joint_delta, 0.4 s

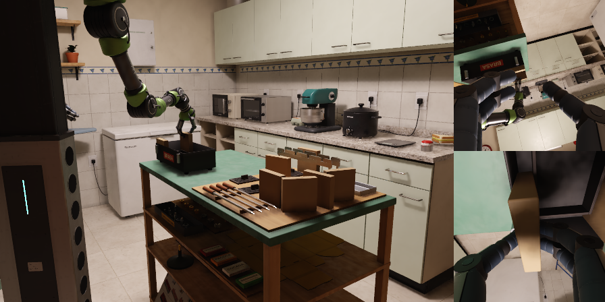R joints 18 26 75 -19 -62 -131, 684 -425 145, 21 12 -97, -52 86 -1, 19, tips 0 -19 145, 12 18 147, -12 18 146. L joints -12 -29 141 0 -36 -131, 440 78 290, 53 -60 -60, 85 41 34, 33, tips 0 26 146, 12 -25 147, -12 -25 147. Torso joints 792. Base. Camera -1233 -613 440, 98 -2 -20, -2 -100 -2

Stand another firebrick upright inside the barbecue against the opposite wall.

R508513450515521501485t500516494i500486495m500485494 L501499500501501499500t500500500i500500500m500500500 B500500500
